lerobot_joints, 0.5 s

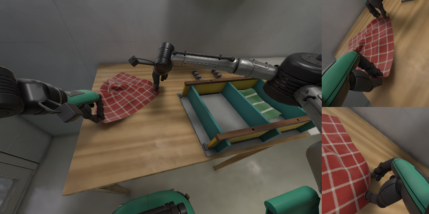R joints 108 39 -96 98 53 -74 76, 639 -124 806, 1 -1 -100, 98 -18 1, 35, tips 15 22 124, 23 72 126, 6 72 125, -10 40 66, -22 39 60. L joints 131 65 -114 136 69 -54 47, 461 119 834, -1 0 -100, -86 51 1, 0, tips 15 -37 126, 25 -51 126, 6 -52 126, -10 -43 56, -22 -42 51. Torso joints 126. Base. Head -14 33. Camera 211 -21 1152, 62 -20 -76, -23 -97 7
{"right_j1.pos": 107.8, "right_j2.pos": 39.4, "right_j3.pos": -95.6, "right_j4.pos": 98.4, "right_j5.pos": 53.4, "right_j6.pos": -73.6, "right_j7.pos": 76.1, "right_grip.pos": 37, "right_thumb_x.pos": 14.9, "right_thumb_y.pos": 21.5, "right_thumb_z.pos": 124.3, "right_index_x.pos": 23.3, "right_index_y.pos": 71.8, "right_index_z.pos": 125.7, "right_middle_x.pos": 6.4, "right_middle_y.pos": 72.1, "right_middle_z.pos": 125.3, "right_ring_x.pos": -9.8, "right_ring_y.pos": 40.3, "right_ring_z.pos": 66.0, "right_little_x.pos": -21.6, "right_little_y.pos": 38.7, "right_little_z.pos": 59.5, "left_j1.pos": 130.7, "left_j2.pos": 65.2, "left_j3.pos": -113.9, "left_j4.pos": 135.7, "left_j5.pos": 69.3, "left_j6.pos": -54.0, "left_j7.pos": 47.4, "left_grip.pos": 0, "left_thumb_x.pos": 15.4, "left_thumb_y.pos": -37.4, "left_thumb_z.pos": 125.7, "left_index_x.pos": 25.4, "left_index_y.pos": -51.0, "left_index_z.pos": 126.0, "left_middle_x.pos": 6.3, "left_middle_y.pos": -51.8, "left_middle_z.pos": 126.0, "left_ring_x.pos": -10.4, "left_ring_y.pos": -43.3, "left_ring_z.pos": 55.9, "left_little_x.pos": -21.8, "left_little_y.pos": -42.0, "left_little_z.pos": 50.7, "t1.pos": 125.5, "forward.pos": 0.0, "left.pos": 0.0, "turn_left.pos": 0.0, "pan.pos": -13.8, "tilt.pos": 33.2}

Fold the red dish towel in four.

{"right_j1.pos": 109.7, "right_j2.pos": 40.4, "right_j3.pos": -92.8, "right_j4.pos": 98.2, "right_j5.pos": 57.5, "right_j6.pos": -72.4, "right_j7.pos": 67.7, "right_grip.pos": 37, "right_thumb_x.pos": 14.8, "right_thumb_y.pos": 21.6, "right_thumb_z.pos": 124.3, "right_index_x.pos": 23.3, "right_index_y.pos": 71.8, "right_index_z.pos": 125.7, "right_middle_x.pos": 6.3, "right_middle_y.pos": 71.4, "right_middle_z.pos": 125.3, "right_ring_x.pos": -9.9, "right_ring_y.pos": 40.4, "right_ring_z.pos": 66.0, "right_little_x.pos": -21.4, "right_little_y.pos": 38.6, "right_little_z.pos": 59.5, "left_j1.pos": 130.7, "left_j2.pos": 65.2, "left_j3.pos": -113.9, "left_j4.pos": 135.7, "left_j5.pos": 69.3, "left_j6.pos": -54.0, "left_j7.pos": 47.4, "left_grip.pos": 1, "left_thumb_x.pos": 16.6, "left_thumb_y.pos": -54.9, "left_thumb_z.pos": 119.8, "left_index_x.pos": 22.3, "left_index_y.pos": -42.7, "left_index_z.pos": 123.1, "left_middle_x.pos": 5.7, "left_middle_y.pos": -45.3, "left_middle_z.pos": 122.9, "left_ring_x.pos": -10.6, "left_ring_y.pos": -43.6, "left_ring_z.pos": 55.8, "left_little_x.pos": -21.4, "left_little_y.pos": -42.0, "left_little_z.pos": 50.6, "t1.pos": 125.5, "forward.pos": -0.1, "left.pos": 0.0, "turn_left.pos": 0.0, "pan.pos": -13.6, "tilt.pos": 33.2}
